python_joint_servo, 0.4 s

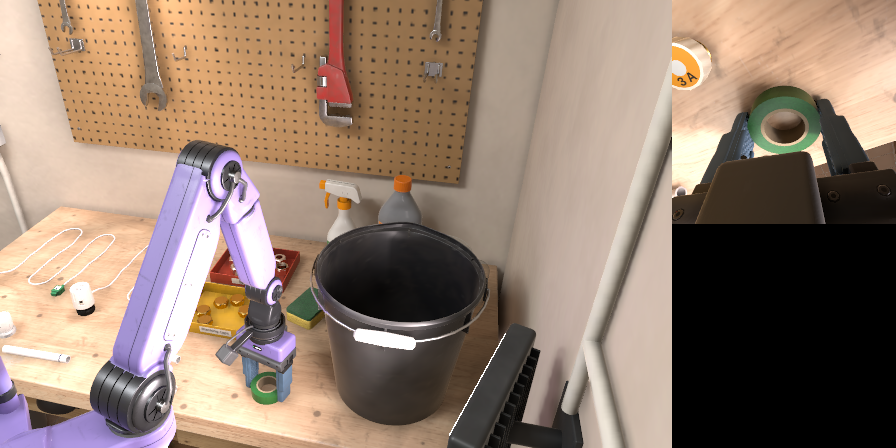R joints 0 -31 34 132 0 17 1, 364 132 16, -4 -3 -100, 50 -87 0, 60. Camera 98 -539 796, 45 73 -52, 85 -52 0
arm.servo_j([0.009, -0.535, 0.597, 2.296, -0.006, 0.301, 0.014])
arm.gripper.move(0.060)

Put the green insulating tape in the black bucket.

arm.servo_j([0.006, -0.532, 0.510, 2.306, -0.005, 0.379, 0.012])
arm.gripper.move(0.050)
